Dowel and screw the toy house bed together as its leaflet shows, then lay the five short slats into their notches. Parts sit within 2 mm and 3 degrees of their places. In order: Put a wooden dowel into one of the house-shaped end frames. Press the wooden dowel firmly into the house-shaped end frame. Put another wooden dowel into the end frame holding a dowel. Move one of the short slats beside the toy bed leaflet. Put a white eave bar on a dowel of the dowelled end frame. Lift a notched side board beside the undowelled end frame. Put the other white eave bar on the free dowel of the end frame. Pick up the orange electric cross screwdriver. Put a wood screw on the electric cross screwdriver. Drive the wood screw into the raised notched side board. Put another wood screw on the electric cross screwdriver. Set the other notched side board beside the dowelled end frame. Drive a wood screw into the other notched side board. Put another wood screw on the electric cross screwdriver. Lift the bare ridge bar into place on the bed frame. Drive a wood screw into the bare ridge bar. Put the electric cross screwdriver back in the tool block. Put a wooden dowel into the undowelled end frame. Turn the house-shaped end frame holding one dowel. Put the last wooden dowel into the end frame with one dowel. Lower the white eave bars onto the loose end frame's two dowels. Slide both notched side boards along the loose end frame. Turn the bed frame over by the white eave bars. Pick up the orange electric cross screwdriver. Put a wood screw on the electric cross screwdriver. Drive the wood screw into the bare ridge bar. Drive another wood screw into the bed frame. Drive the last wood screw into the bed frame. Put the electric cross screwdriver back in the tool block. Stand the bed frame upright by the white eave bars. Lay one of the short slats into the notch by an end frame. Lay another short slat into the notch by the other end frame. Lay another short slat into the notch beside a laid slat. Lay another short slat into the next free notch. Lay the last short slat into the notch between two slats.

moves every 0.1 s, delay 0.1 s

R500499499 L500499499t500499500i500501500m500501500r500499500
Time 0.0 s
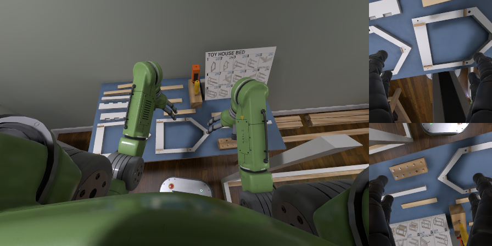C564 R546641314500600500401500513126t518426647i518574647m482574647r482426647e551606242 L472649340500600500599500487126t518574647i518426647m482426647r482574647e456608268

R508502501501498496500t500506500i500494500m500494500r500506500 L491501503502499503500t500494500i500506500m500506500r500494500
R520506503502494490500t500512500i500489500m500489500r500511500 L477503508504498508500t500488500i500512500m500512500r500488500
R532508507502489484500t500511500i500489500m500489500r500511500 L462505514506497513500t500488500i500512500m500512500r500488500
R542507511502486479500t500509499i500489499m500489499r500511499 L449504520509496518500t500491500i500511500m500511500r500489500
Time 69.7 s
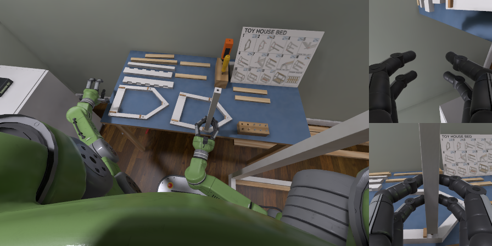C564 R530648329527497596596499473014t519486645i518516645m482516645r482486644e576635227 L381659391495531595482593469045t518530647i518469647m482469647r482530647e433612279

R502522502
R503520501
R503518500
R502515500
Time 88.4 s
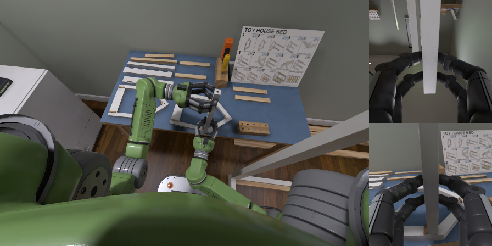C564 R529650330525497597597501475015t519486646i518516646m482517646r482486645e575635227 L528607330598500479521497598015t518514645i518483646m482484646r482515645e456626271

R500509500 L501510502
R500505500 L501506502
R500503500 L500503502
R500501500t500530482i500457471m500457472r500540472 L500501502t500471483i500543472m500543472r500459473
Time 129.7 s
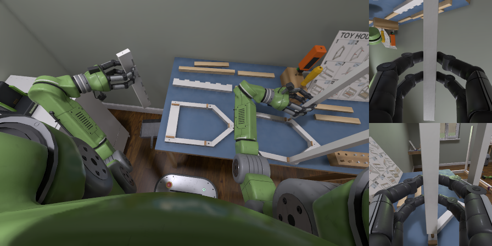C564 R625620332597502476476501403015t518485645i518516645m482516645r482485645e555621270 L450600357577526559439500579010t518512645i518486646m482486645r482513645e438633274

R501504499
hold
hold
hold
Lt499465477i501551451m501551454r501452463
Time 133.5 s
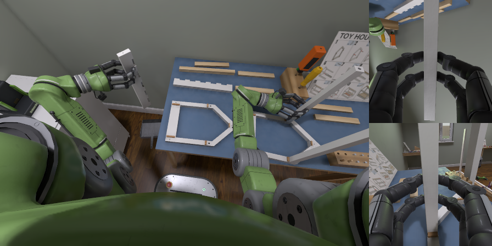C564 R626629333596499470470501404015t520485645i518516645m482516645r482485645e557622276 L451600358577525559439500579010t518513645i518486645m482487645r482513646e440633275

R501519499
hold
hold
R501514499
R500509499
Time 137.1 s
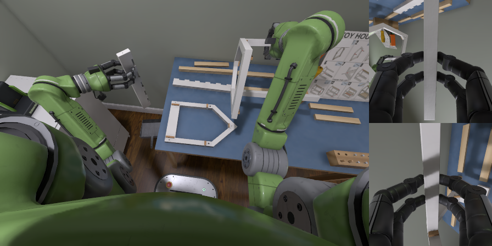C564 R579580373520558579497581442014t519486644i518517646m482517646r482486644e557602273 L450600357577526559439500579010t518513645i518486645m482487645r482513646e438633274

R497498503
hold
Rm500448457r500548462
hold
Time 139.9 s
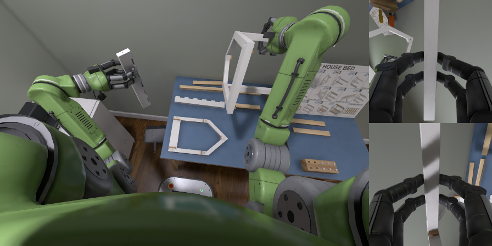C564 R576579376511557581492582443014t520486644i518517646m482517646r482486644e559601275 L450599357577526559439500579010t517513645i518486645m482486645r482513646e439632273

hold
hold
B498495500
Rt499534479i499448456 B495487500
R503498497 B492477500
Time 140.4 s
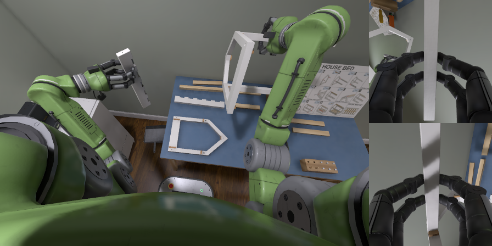C564 R576579376511557581492582443014t520486644i518517646m482517646r482486644e559601275 L450600357577525559439500579010t517513645i518486645m482486645r482513646e439632273

B488468500
B485459500
B482452500
Rr499547464 B480446500
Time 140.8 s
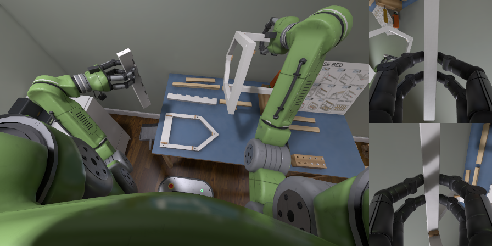C564 R577579376511557581492582443014t519486644i518517646m482517646r482486644e557601275 L451599357577525559439500579010t517513645i518486645m482486645r482513646e437632274

B479442500
B478438501
B477436501
B476436500
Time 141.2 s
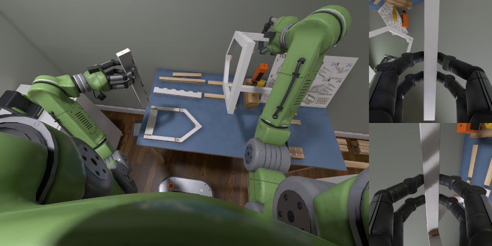C564 R576579376511557581492582443014t519486644i518517646m482517646r482486644e559601275 L450599357577525559439500579010t517513645i518486645m482486645r482513646e439632273

B477437500
B478439500
B479444500
B481449500
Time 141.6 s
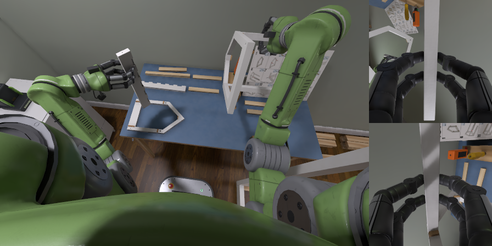C564 R576579376511557581492582443014t519486644i518516646m482517646r482486644e555601277 L450599357577526559439500579010t517513645i518486645m482486645r482513646e435632275

Ri499449455m499448454r499547464 B484455500
B486463500
B489472500
B493481500
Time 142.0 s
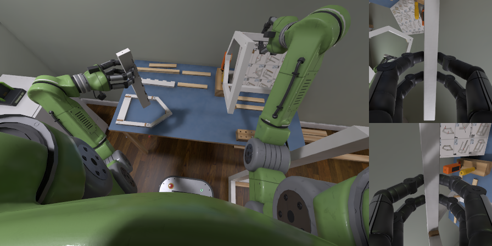C564 R576579376511557581492582443014t519486644i518516645m482517646r482486644e556601276 L450599357577526559439500579010t517513645i518486645m482486645r482513646e436632275

B497490500
hold
hold
Rt499533479i499449455m499448453r499547465 L498500499
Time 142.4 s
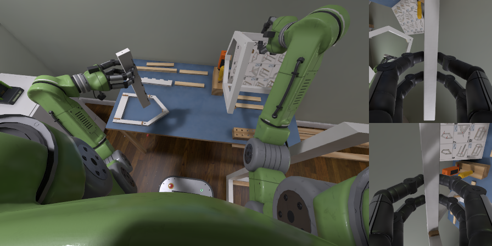C564 R576579376511557581492582443014t519486644i518517645m482517646r482486644e558601275 L450599357577526559439500579010t517513645i518486645m482486645r482513646e438632274

hold
hold
hold
hold
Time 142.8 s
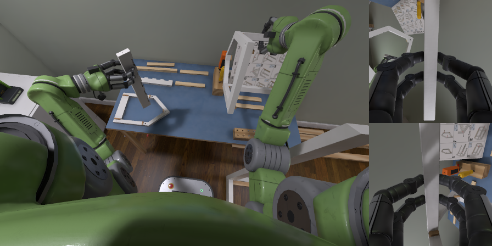C564 R576579376511557581492582443015t519486644i518516645m482517646r482486644e558601275 L450599357577526559439500579010t517513645i518486645m482486645r482513646e438632273

hold
hold
R499499499500500500500
R500499498
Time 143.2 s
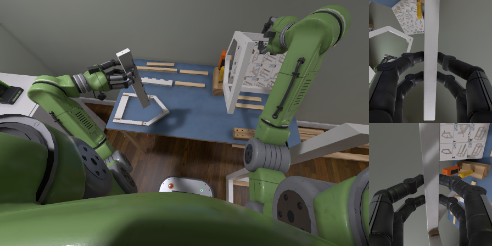C564 R576579376511557581492582444015t519486644i518516645m482517646r482486644e559601275 L450600357577526559439500579010t517513645i518486645m482486645r482513646e439632273

hold
Lt501464475
hold
Rt500533480i499449455m499448453r499547466
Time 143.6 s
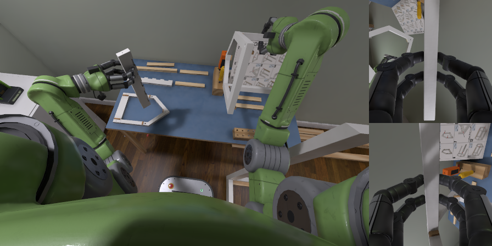C564 R576579376511557582492582444015t519486644i518516645m482517646r482486644e558601275 L450599357577526559439500579010t518513645i518486645m482486645r482513646e438632273

hold
R496491498500501503500
R490479498502502506500i499449455m499448453r499547466e500490509
R481471498504503511500i499449455m499448453r499547466e498489512
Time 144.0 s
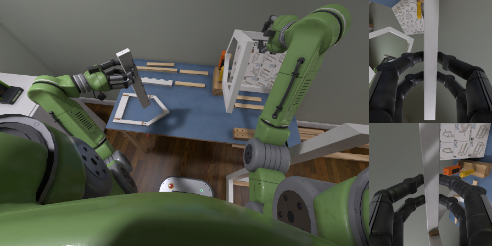C564 R574575376510555583488583446015t520486644i518516645m482517646r482486644e558600276 L450599357577526559439500579010t518513645i518486645m482486645r482513646e438632273

R472471498506504516500i499449455m499448453r499547466e494490508
R467479498508505520500e492497500
R468492497508506522500i499449455m499448453r499547466e491508493 Le499500501
R470507498508506522500
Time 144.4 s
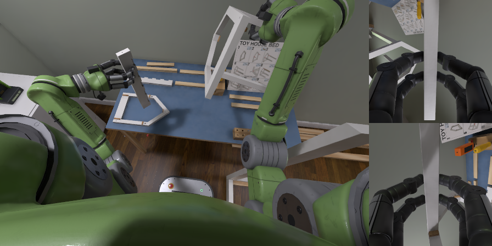C564 R562566376504548587466583455015t520486644i518516645m482517646r482486644e556598277 L450599357577526559439500579010t518513645i518486645m482486645r482513646e438632273

R473517498509506522500
R475527498509506522500
R478533498509505522500
R480539498509505522500i499449454m499448452r499547466
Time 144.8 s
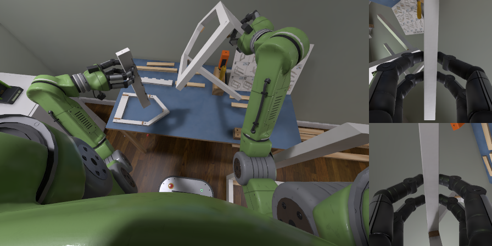C564 R549577377498534594435571473015t520486644i518516645m482517646r482486644e551612265 L450599357577526559439500579010t518513645i518486645m482486645r482513646e439632274

R482543498508506522500i499449454m499448452r499547466
R483547498508506522500i499449454m499448452r499547466
R485551499509506523500i499449455m499448453r499547466
R488553498510506523500i499449455m499448453r499547466
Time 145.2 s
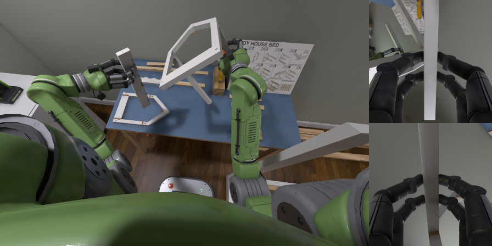C564 R542597377499521598414549488015t520485645i518516645m482517646r482486644e551624250 L450599357577526559439500579010t518513645i518486645m482486645r482513646e439632274

R490555498510506522500i499450455m499448453r499547466
R492555498509506522500i499450455m499448453r499547466
R494554498509506522500t500535478i499450455m499448453r499547466
R496548498509505521500i499450456m499449454r499547466
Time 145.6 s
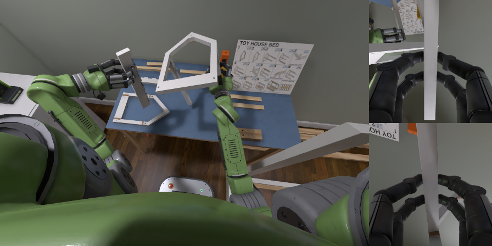C564 R538622377504507600402521502015t520484645i518515645m482516645r482485645e552632240 L450599357577526559439500579010t518513645i518486645m482486645r482513646e439632274

R497540499508504519500i499451457m499449454r499548465
R498531499505503514500t499536478i499451457m499449455r499548465
R499525498503502509500i499451458m499450456r499549465
R500517498t499537477i499452458m499450456r499549463
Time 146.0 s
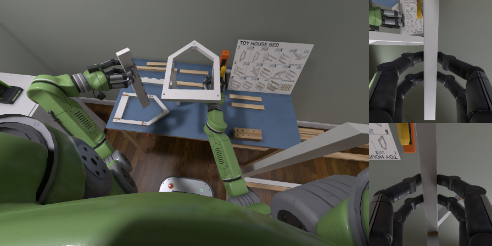C564 R537635377507500600400502507015t519484646i518514644m482515644r482485645e552637239 L450599357577526559439500579010t518513645i518486645m482486645r482513646e439632274

Ri499452459m499450456r499549463
Ri499453460m499451457r499549463
Ri499453460m499451458r499550463
Rt500538476i499453460m499451458r499550463
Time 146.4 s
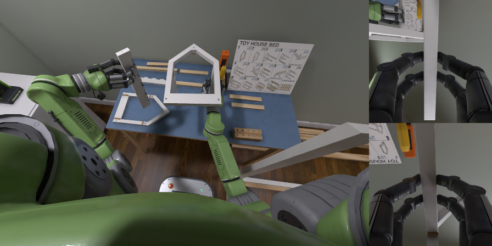C564 R537638377508499600400501508015t519483646i518514644m482515644r482484646e552638239 L450599357577526559439500579010t518513645i518486645m482486645r482513646e439632274

R501500499i499453460m499451458r499550463
Ri499453460m499451457r499550462
Ri499453460m499451458r499550462
R501499499500501502500i499453460m499451458r499550462
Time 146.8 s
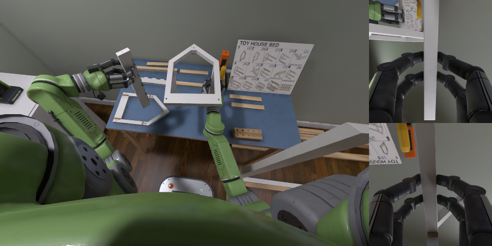C564 R537639377508499600400501508015t519483646i518514644m482515644r482484646e552638239 L450599357577526559439500579010t518513645i518486645m482486645r482513646e439632274

R501501499499503504500t500538475i499453460m499451458r499550462
R501502499498504504500i499453461m499451458r499550462
R501503499498505504500i499453461m499451458r499550462
R501504499499504504500i499453461m499451459r499550462
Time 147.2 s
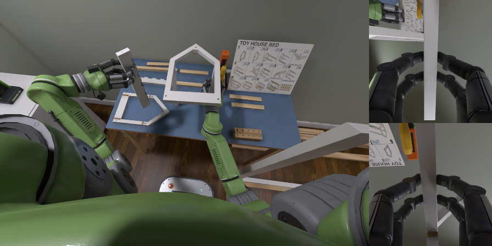C564 R538640377512501599401498512015t520483646i518514644m482515644r482484646e552638240 L450599357577526559439500579010t518513645i518486645m482486645r482513646e439632274

R500505499499502503500t499538475i499453461m499451459r499550462
R500505499i499453461m499451459r499550462
R501502498i499453461m499451459r499550462
Ri499453461m499451458r499550461
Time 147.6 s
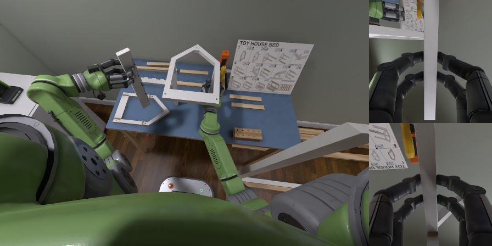C564 R538642377515502599401496515014t519483646i518514644m482515644r482484646e552639241 L450599357577525559439500579010t518513645i518486645m482486645r482513646e439632274

Ri499453461m499451459r498550461
Ri499453462m499451459r498550462
Ri499453461m499451459r498550461
Ri499453461m499451459r498550461 L493495501496497497500
Ri499453461m499451459r498550461 L483489503491493493500
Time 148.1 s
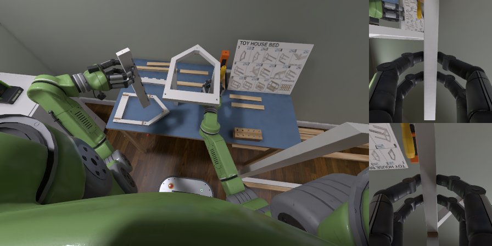C564 R538642377515502599401496515014t519483646i518514644m482515644r482484646e552639242 L450599357577525559439501579010t518513645i518486645m482486645r482513646e438632274

Rt500538474i498453461m499451459r498550461 L478490505486488489500
Ri498453462m499451459r498550461 L479496507482484486500
Ri498453462m499451459r498550461 L485503509480482484500
Ri498453462m498451460r498550461 L492509510479481485500
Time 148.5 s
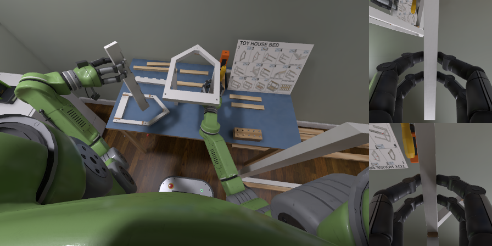C564 R538641377515502599401496515015t519483646i518514644m482515644r482484646e552639242 L440596361569527567428530562010t518513645i518486645m482486645r482513646e436630275

Ri498453462m498451460r498550461 L498515509479480486500
Ri498453462m498451460r498550461 L503519508480479488500
Ri498453462m498451460r498550461 L509524507480477490500
Ri498453462m498451460r498550461 L514529505481476493500
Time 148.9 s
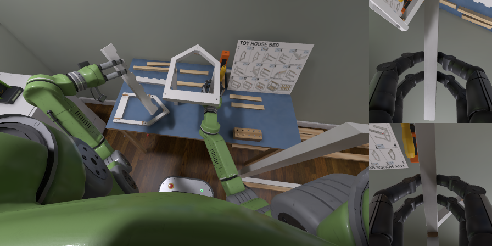C564 R538641377515502599401496515014t520483646i518514644m482515644r482484646e552639242 L439603365556536575423557530010t518513645i518486645m482486645r482513646e440631273

Ri498453462m498451460r498550460 L523535501484475498500
Ri498453462m498451460r498550460 L531542497487474505500
Ri498453462m498451460r498550460 L537542489496478511500
Ri498453463m498451460r498550460 L540537481506486516500i501550455r501451460
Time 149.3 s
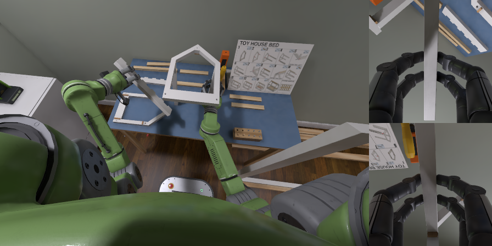C564 R538641377515502599401496515014t520483646i518514644m482515644r482485646e552639242 L447619367528554580422562486010t518513645i518486645m482486645r482513646e451635262

Ri498453463m498451460r498550460 L540533474512495520500
Rt500539474i498453463m498451461r498550461 L540527467517503521500e479486419
Ri498453463m498451461r498550460 L539520462519510520500
Ri498453463m498451461r498550460 L536513460518515516500
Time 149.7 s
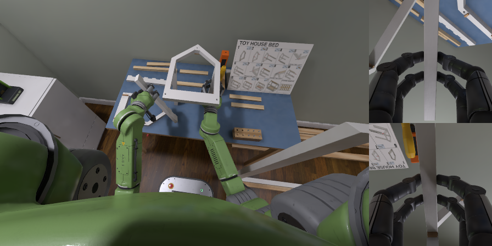C564 R538642377515502599401496515014t520483646i518514644m482515644r482484646e551639242 L464635356505542591409539487010t518513645i518486645m482486645r482513646e446632224

Ri498453463m498451461r498550460 L530508464514515512500
Ri498453463m498451461r498550460 L524504471510512508500
Ri498453463m498451461r498550460 L517501479506508505500
Ri498453463m498451461r498550460
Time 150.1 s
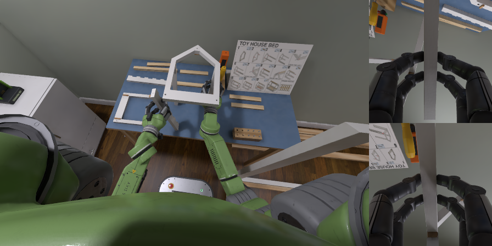C564 R538642377515502599401496515014t520483646i518514644m482515644r482485646e552639242 L476637343516527595404525509010t518513645i518486645m482486645r482513646e436626213

Ri498453463m498451461r498550460 L503500497501502501500
Ri498453463m498451461r498550459
Ri498453463m498451461r498550459
Rt499539473i498453463m498451461r498550459
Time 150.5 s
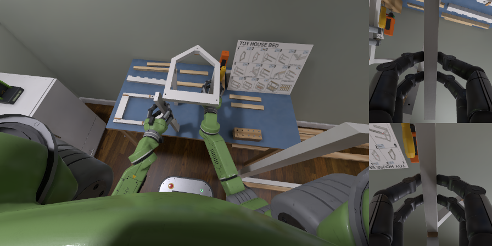C564 R538642377515502599401496515014t520483646i518514644m482515644r482485646e552639242 L478637340519525595403522513010t518513645i518486645m482487645r482513646e433624211

Ri498453463m498451461r498550459
Ri498453463m498451461r498550459 L500500500
Ri498453464m498451462r498550460 L500501501
Ri498453464m498451462r498550460
Ri498453464m498451462r498550460
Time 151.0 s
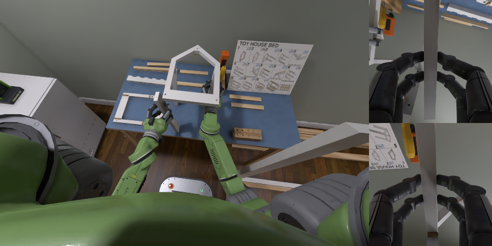C564 R538642377515502599401496515014t519483646i518514644m482515644r482485646e552639242 L477638341519525595403522513010t518513645i518486645m482487645r482513646e433624211

Ri498453464m498451462r498550460
Ri498453464m498451462r498550460
Ri498453464m498451462r498550459 L502500499
Rt500539472i498453464m498451462r498550459 L508500499499499500500
Ri498453464m498451462r498550459 L515501499
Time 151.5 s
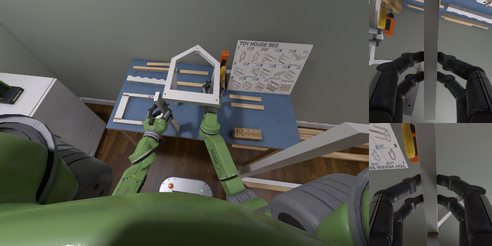C564 R538642377515502599401496515015t519484646i518514644m482515644r482485646e552639242 L478638341519525595403522513010t518513645i518486645m482487645r482513646e433625212

Ri498453464m498451462r498550459 L518501499500500501500
Rt500539473i498453464m498451462r498550459 L517501499500500502500
Ri498453464m498451462r498550459 L509498500500500504500
Ri498453464m498451462r498550459 L500497500501500507500
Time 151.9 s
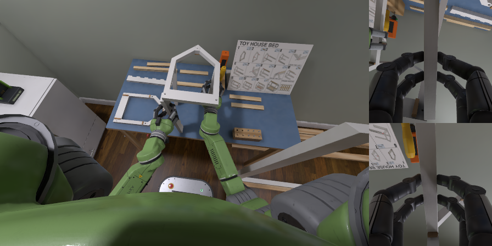C564 R538642377515502599401496515015t520484645i518514644m482515644r482485646e552639242 L485639340517526595403520512010t518513645i518486645m482487645r482513646e426627221

Ri498453464m498451462r498550459 L496497500501500509500
Ri498453464m498451462r498550459 L496498500501500509500
Ri498453464m498451462r498550459 L496498500501500508500
Ri498453464m498451462r498550458 L496499500501500507500
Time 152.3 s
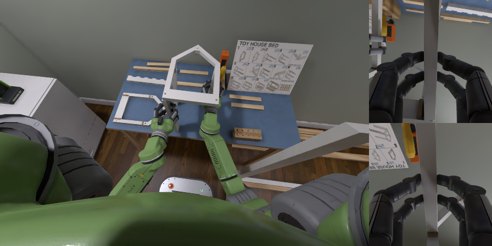C564 R538642377515502599401496515015t520484645i518514644m482515644r482485646e552639242 L483638341515526595401509513010t518513645i518486645m482487645r482513646e426627221

Ri498453465m498451463r498550459 L497499500501500505500
Ri498453465m498451463r498550459 L498500500501500504500
Ri498453464m498451462r498550458 L499501499
Rt499539472i498453464m498451462r498550458 L500502499500500501500
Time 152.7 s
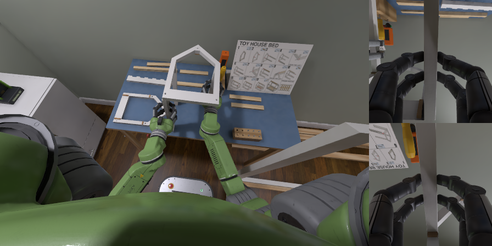C564 R538642377515502599401496515015t520484645i518514644m482515644r482485646e552639242 L482638341513526596401501513010t518513645i518486645m482487645r482513646e427627221

Ri498453464m498451462r498550458 L500502499
Ri498453464m498451462r498550459
Ri498453464m498451462r498550458
Ri498453464m498451462r498550458
Ri498453464m498451462r498550458
Ri498453465m498451463r498550459 L501499500
Ri498453465m498451463r498550459 L501497500
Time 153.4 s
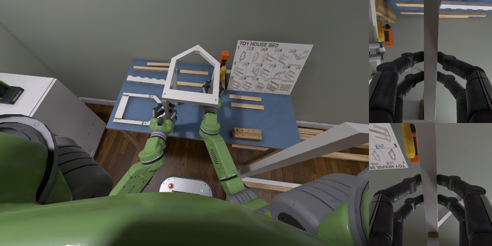C564 R538642377515502599401496515015t519484645i518514644m482515644r482485645e552639242 L482638341512526596401500513010t518513645i518486645m482487645r482513646e426627221

Ri498453465m498451463r498550459 L501497500500500501500
Ri498453465m498451463r498550459
Ri498453465m498451463r498550459 L500499501501500501500
Ri498453465m498451463r498550459 L500499501501500501500
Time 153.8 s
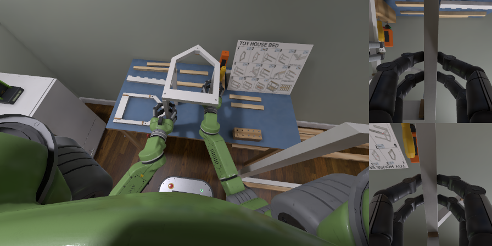C564 R538642377515502599401496515015t519484645i518514644m482515644r482485645e552639242 L482638341512526596401499513010t518513645i518486645m482487645r482513646e427627221

Ri498453465m498451463r498550458
Ri498453465m498451463r498550459
Ri498453465m498451463r498550458 L501501500
Ri498453465m498451463r498550458 L501502500
Ri498453465m498451463r498550458
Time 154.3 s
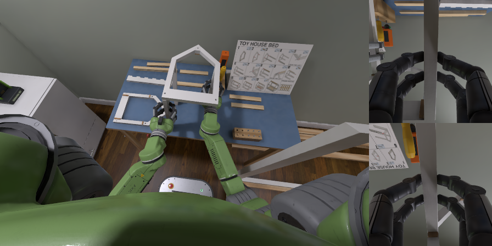C564 R538642377515502599401496515015t519484645i518514644m482516645r482485645e552639242 L482638341512526596401498513010t518513645i518486645m482487645r482513646e427628221

Ri498453465m498451463r498550458
Ri498453465m498451463r498550458
Ri498453465m498451463r498550458 Li501550456m501550456r501450459
Ri498453465m498451463r498550458
Rt500539471i498453465m498451463r498550458
Ri498453465m498451463r498550458 L500500500
Ri498453465m498451463r498550458
Ri498453465m498451463r498550458
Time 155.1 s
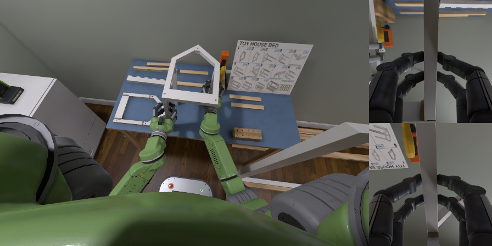C564 R538642377515502599401496515015t520484645i518515644m482516644r482485645e552639242 L482638342512526596401498513010t518513645i518486645m482487645r482513646e427628221

Ri498453465m498451463r498550458
Ri498453465m498451463r498550458
R500502500t500533479i498460474m498458473r498544469 Lt500470481i501544467m501544467r501457470
Rt500514494i499482493m499481493r499520492 Lt500487495i500520491m500520491r500481492
Rt500499500i500500501m500500501r500500501 Lt500501500i500500501m500500501r500500501
Rt500499500i500501500r500499500 Lt500501500i500499500m500499500r500501500
Rt500499500i500501500m500500499r500499500 Lt500501500i500499500m500499500
